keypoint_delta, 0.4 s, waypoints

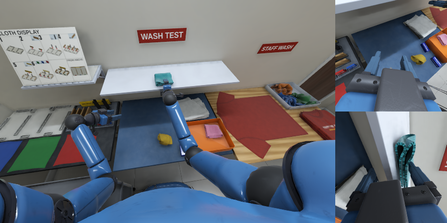R -15 530 637, -12 37 92, -4 -93 37, 94. L -333 576 427, 42 62 66, 85 0 -53, 58. Base. Head -6 52. Camera 1671, 0 79 62, 100 0 0

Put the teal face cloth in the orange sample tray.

R499501499501501501501501501 B500500500 E500500
